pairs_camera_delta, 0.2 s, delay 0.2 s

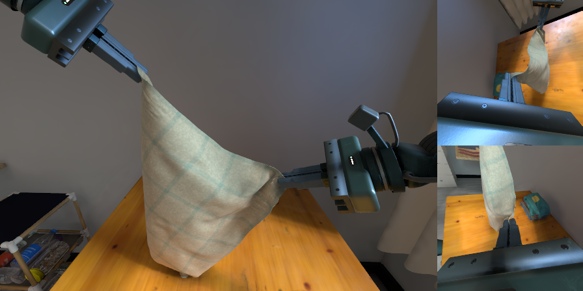R 124 64 336, -77 24 59, 30 -69 66, 2. L -136 -123 303, 61 46 65, -17 87 -45, 2. Base. Head 0 22. Camera 1245, 0 -93 -38

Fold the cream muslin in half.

R: position x=+24 y=-31 z=-22 rotation rx=+3.9 ry=+9.8 rz=-10.2 grip=+1 | L: position x=-20 y=+22 z=-8 rotation rx=-1.4 ry=-11.6 rz=-0.8 grip=+1 | base forward=+0 left=+0 turn_left=+0.0
